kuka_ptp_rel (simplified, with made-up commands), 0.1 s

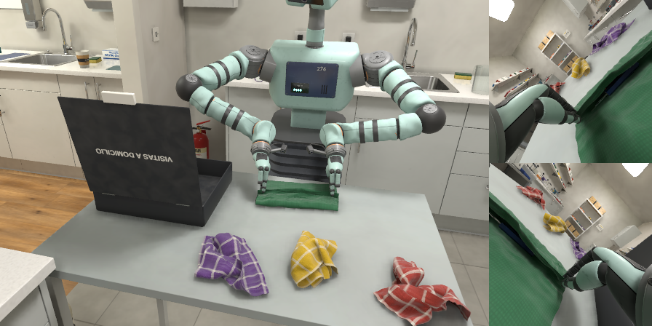R joints 76 52 -96 119 28 -84 130, 505 -107 32, 36 4 -93, 92 13 36, 0, tips 10 35 105, 15 42 105, 5 38 53. L joints 68 44 -87 121 43 -115 146, 477 103 32, 36 5 -93, -92 -13 -37, 0, tips 13 -35 106, 14 -45 106, 5 -37 53. Torso joints 249. Base. Camera 1502 36 598, -88 -18 -43, -20 98 1

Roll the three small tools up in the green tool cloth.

R: PTP_REL {A1 -0.77, A2 -0.47, A3 -0.09, A4 -0.28, A5 -1.15, A6 -0.65, A7 0.55}
R: GRIP(0.1)
L: PTP_REL {A1 -0.52, A2 -0.32, A3 -0.31, A4 -0.27, A5 -0.90, A6 -0.12, A7 0.33}
